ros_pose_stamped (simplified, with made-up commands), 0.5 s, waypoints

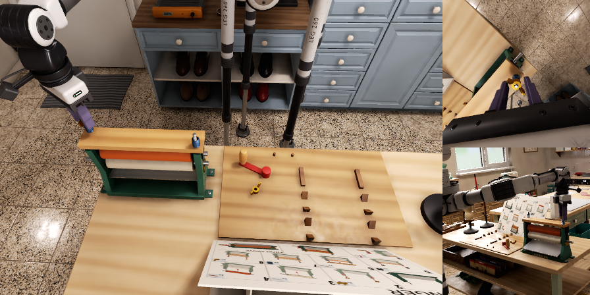R 758 -254 244, 0 0 -100, -26 -97 0, 33. Base. Camera 1031 214 707, -55 -25 -80, -38 92 -2
pose: {position: {x: 0.7583, y: -0.2544, z: 0.2439}, orientation: {x: -0.991, y: 0.130, z: -0.001, w: 0.001}}
gripper: {position: 0.0328}
base: {forward: 0.0000, left: 0.0000, turn_left: 0.000}

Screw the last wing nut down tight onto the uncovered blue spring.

pose: {position: {x: 0.7870, y: -0.1881, z: 0.2798}, orientation: {x: -0.998, y: -0.067, z: -0.001, w: 0.001}}
gripper: {position: 0.0346}
base: {forward: -0.0001, left: 0.0002, turn_left: 0.000}
